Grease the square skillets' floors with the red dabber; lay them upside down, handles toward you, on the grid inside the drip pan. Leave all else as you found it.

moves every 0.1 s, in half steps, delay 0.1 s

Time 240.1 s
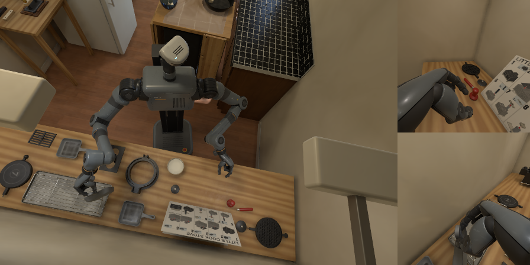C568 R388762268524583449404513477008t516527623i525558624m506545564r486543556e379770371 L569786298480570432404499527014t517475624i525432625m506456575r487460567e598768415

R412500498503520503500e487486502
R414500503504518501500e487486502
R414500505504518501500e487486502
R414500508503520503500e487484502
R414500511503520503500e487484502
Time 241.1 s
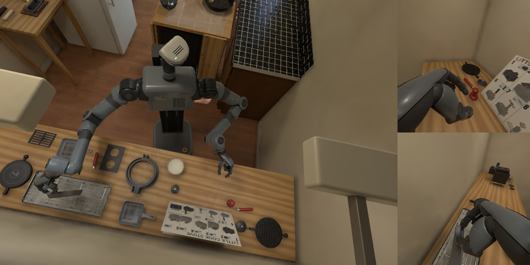C568 R339767270504587451402512513008t516527623i525558624m506545564r486543556e372762372 L569786298480570432404499527014t517475624i525432625m506456575r487460567e598768415

R417498528503518500500e489482500
R418498529503518500500e489480500
R418498532503518500500e489480500
R420500536504518501500e490480499
R423500536504516501500e490478502
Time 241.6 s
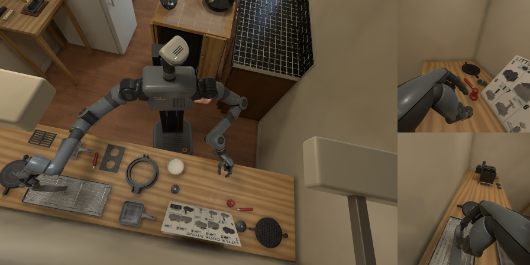C568 R315768277497589455405512529008t516527623i525558624m506545564r486543556e369757372 L569786298480570432404499527014t517475624i525432625m506456575r487460567e598768415

R431498536503514500500t510533487
R441498532501514501500
R454496525501512501500
R468494519500508500500
R485494510500504500500
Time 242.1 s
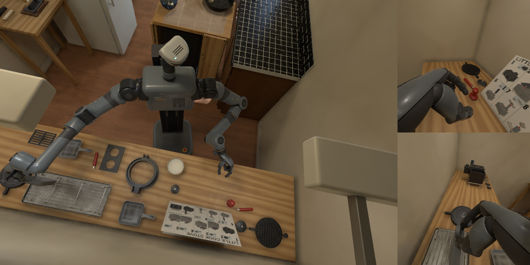C568 R296770286491591458410510542008t517527623i525558624m506545564r486543556e367752371 L569786299480570432404499527014t517475624i525432625m506456575r487460567e598768415

hold
hold
hold
hold
hold
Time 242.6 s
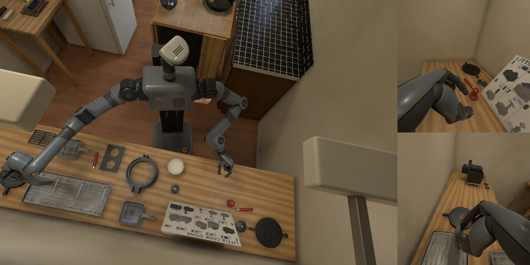C568 R294770287490591459411510544009t517527623i525558624m506545564r486543556e367751370 L569786298480570432404499527014t517475624i525432625m506456575r487460567e598768415

R504492501
hold
hold
hold
R500494497496498501500
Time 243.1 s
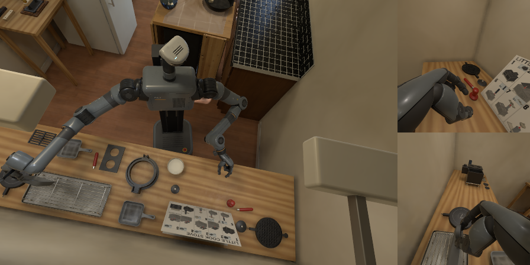C568 R294770287490591459411510544009t518526623i525558624m506545564r486543556e367751370 L569786298480570432404499527014t517475624i525432625m506456575r487460567e598768415

R497496492489498503500
R496498487485498504500
R496500482480496506500
R493500476477494506500
R491500475475494506500
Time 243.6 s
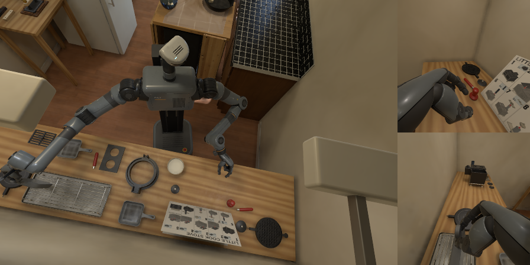C568 R293771283489586450409512540009t517526623i525558624m506545564r486543556e367753372 L569786298480570432404499527014t517475624i525432625m506456575r487460567e598768415

R491500475473494507500
R491502475473494507500
R493500476475496506500
R494500480479496505500
R494498486485496504500
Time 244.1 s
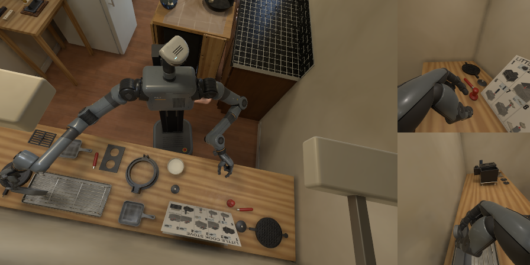C568 R290772275487571431407515532009t517527623i525558624m506545564r486543556e369758373 L569786298480570432404499527014t517475624i525432625m506456575r487460567e598768415

R497496492489498503500
R501496496493500502500
R503494500496500501500
Rt508533486
hold
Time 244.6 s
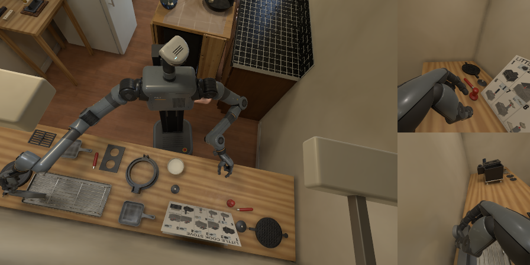C568 R289773272487564425406516529009t517527623i525558624m506545564r486543556e370759373 L569786298480570432404499527014t517475624i525432625m506456575r487460567e598768415

hold
R500496500497502500500
R501502496496504501500
R501514496
R501522499e501504501
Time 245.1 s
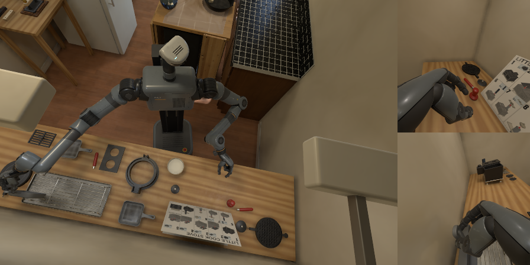C568 R289773271486563424406516531008t517527623i525558624m506545564r486543556e370759372 L569786298480570432404499527014t517475624i525432625m506456575r487460567e598768415

R501524501e500506506
R501524504e501508504
R501520504
R503514503
R503504503
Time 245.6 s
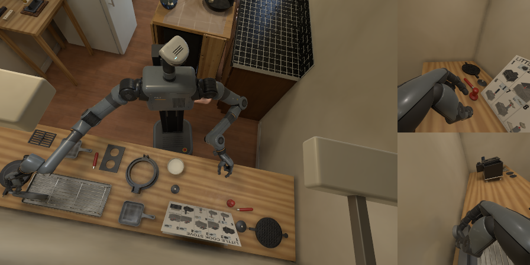C568 R289781271486563424406515531008t517527623i525558624m506545564r486543556e371761373 L569786298480570432404499527014t517475624i525432625m506456575r487460567e598768415

hold
hold
hold
R506498517
R509496534500502500500
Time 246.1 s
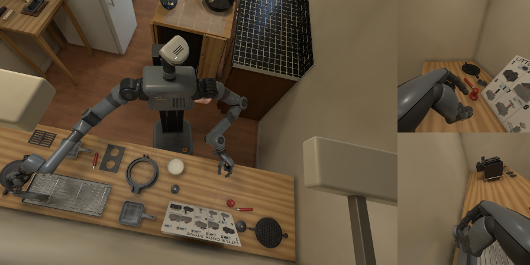C568 R289781271485563424406515531008t518527623i525559624m506545564r486543556e371761373 L569786299480570432404499527014t517475624i525432625m506456575r487460567e598768415

R512498545501502499500
R511500552
R511504555504500499500
R511508555506500500500e494510555
R512512556507500498500
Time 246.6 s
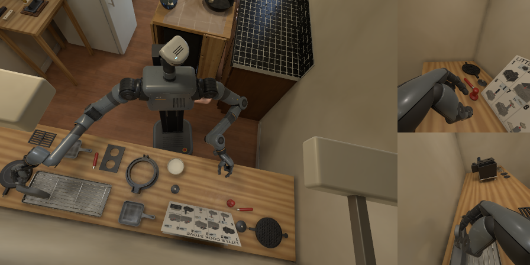C568 R291782283485565425407515532008t517527623i525559624m506545564r486543556e370767385 L569786299480570432404499527014t517475624i525432625m506456575r487460567e598768415

R511516558507498498500
R511522558507498498500
R511528555507500498500
R509534551506500497500t507533486
R508536544504500499500
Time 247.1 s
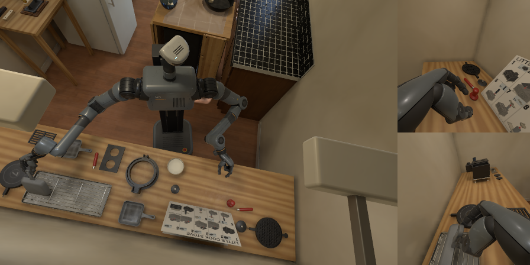C568 R294787299486569429407514533009t518527623i525559624m506545564r486543556e371771400 L569786299480570432404499527014t517475624i525432625m506456575r487460567e598768415

R506538540e509512539
R505538532
R502526518
hold
R501504496
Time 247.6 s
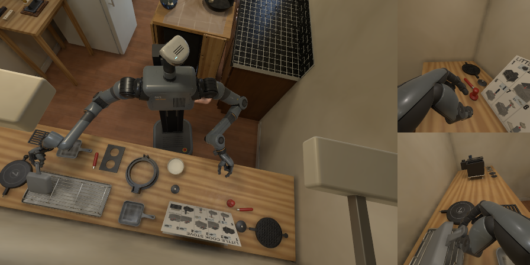C568 R296796310486570430407514533008t517527623i525559624m506545564r486543556e374774410 L569786299480570432404499527014t517475624i525432625m506456575r487460567e598768415

hold
R501504499
R504522510504502499500
R509546520507506498500
R507558515508506500500
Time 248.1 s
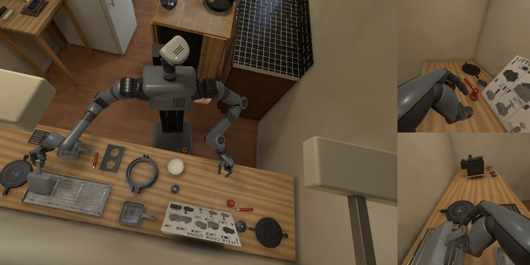C568 R296798310486571431407514534008t517527623i525559624m506545564r486543556e375775410 L569786299480570432404499527014t517475624i525432625m506456575r487460567e598768415

R506560506508502500500e507508496
R501556493507500498500e501502484
R497550483507500498500
R496544482507500498500
R497540483507500498500
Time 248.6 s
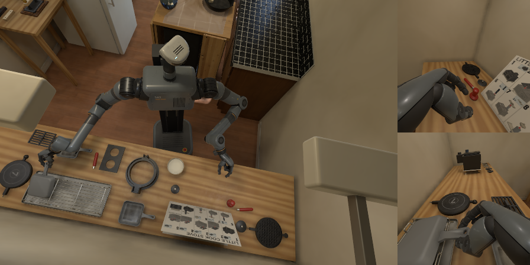C568 R297814311485576437408513537008t517527623i525559624m506545564r486543556e377777408 L569786299480570432404499527014t517475624i525432625m506456575r487460567e598768415

R500538492506500500500
R500534497506500500500
R501532501
R500528503503502500500
R500518503503502500500
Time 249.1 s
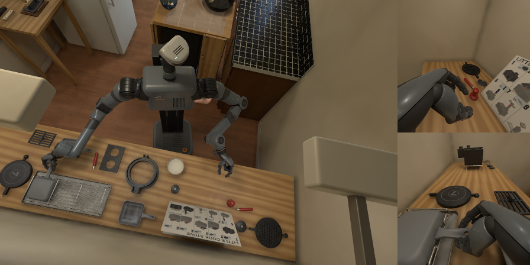C568 R297824309486579440408512537008t517527623i525559624m506545564r486543556e378779403 L569786299480570432404499527014t517475624i525432625m506456575r487460567e598768415

hold
hold
hold
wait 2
R499498501
hold
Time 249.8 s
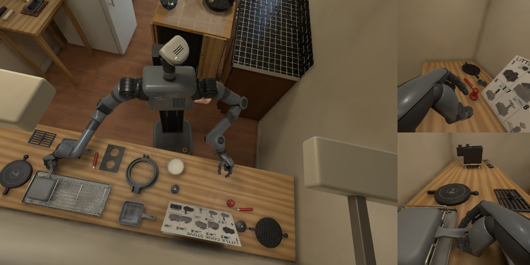C568 R297827309485579441408511538008t517527623i525559624m506545564r486543556e379779402 L569786299480570432404499527014t517475624i525432625m506456575r487460567e598768415

R499498501
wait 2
Rt505525492i498477489
Rt501509498i499492497
Rt500499500i500501500
Ri500501500
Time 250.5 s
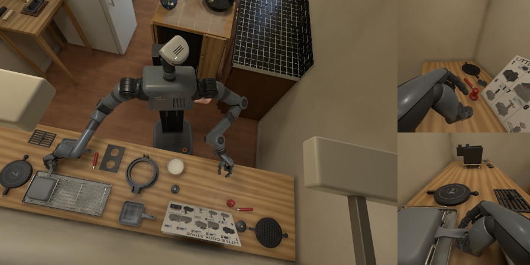C568 R296827310485579441408511538010t516526623i525559624m506545564r486543556e379779402 L569786299480570432404499527014t517475624i525432625m506456575r487460567e598768415

Rt501498500i500501500
R500500500t501498500i500501500
Rt501495500i501506500m500500502r500499502
Rt500491500i501513500m500499505r500499505
Rt500489500i502516500m500500506r500499505
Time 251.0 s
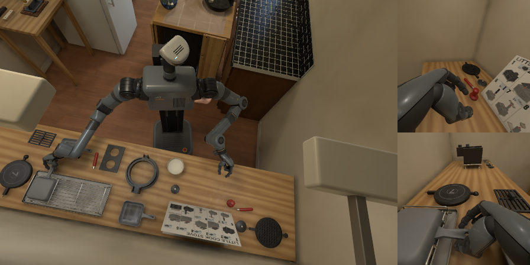C568 R296827310485580441408511538017t517521623i525565625m506545565r486542557e379779402 L569786299480570432404499527014t517475624i525432625m506456575r487460567e598768415

Rt500493500m500500506r500499505
R501500501m500500506r500499505
Rr500499505
R501498501
R502488507m500500501
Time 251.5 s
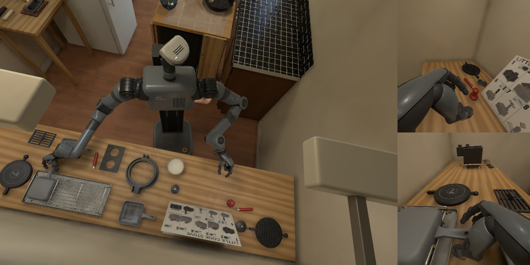C568 R297827310485580441408511538032t517513623i526579625m506544574r487541566e379779402 L569786299480570432404499527014t517475624i525432625m506456575r487460567e598768415

R502476516e490492524
R505466521
R505462527
R506456534
R508452541
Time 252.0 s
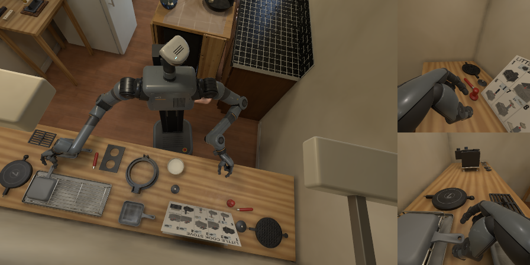C568 R298819315485580441408511538032t517513623i526579625m506544574r487541566e377778408 L569786299480570432404499527014t517475624i525432625m506456575r487460567e598768415

R508450544501498499500
R508452541
R506470525
hold
hold
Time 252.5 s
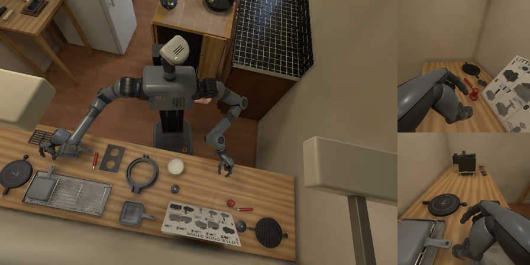C568 R299808325486580441408511538032t517513623i526579625m506544574r487541566e378775419 L569786299480570432404499527014t517475624i525432625m506456575r487460567e598768415

hold
R499500501
hold
R512498481501494501500t500503500i500498500e493494496
R536496443503480500500t500507500i499494500m500500499r500500499e487492482
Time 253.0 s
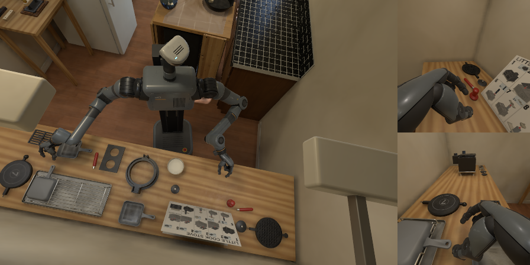C568 R299808324486580442408511537032t517513623i526579625m506544575r487541566e378775419 L569786299480570432404499527014t517475624i525432625m506456575r487460567e598768415

R553496417504472499500t500502500i500498500m500500501r500499500e484492468
R560494413507470498500t500499500i500501500m500500501r500500501
R561494417506468500500i500503500r500500501
R563494419506468500500
R567494423506468500500
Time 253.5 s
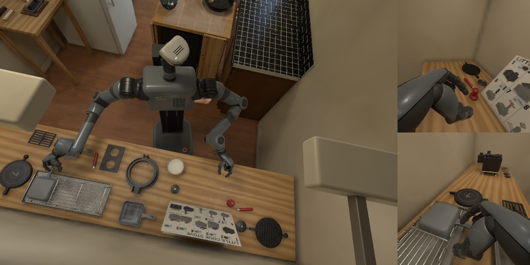C568 R315807302502583444401510512029t517515623i526577625m506544575r487540567e374774411 L569786299480570432404499527014t517475624i525432625m506456575r487460567e598768415

R571494424506468500500e487488462
R574494427506468500500
R574492430504468501500
R577494432504468501500
R583494435506468503500
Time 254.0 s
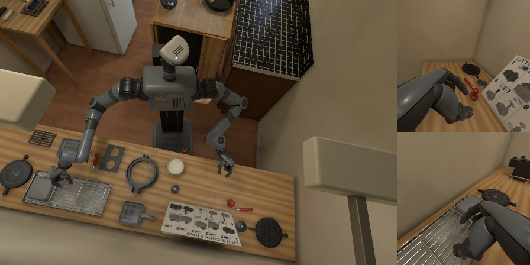C568 R335806282517586451402509483030t517515623i526578625m506544575r487540567e372772400 L569786299480570432404499527014t517475624i525432625m506456575r487460567e598768415

R584494439506468503500
R586494444504468501500e499490458
R587494445504466501500
R590494448506466503500
R594496452506468503500
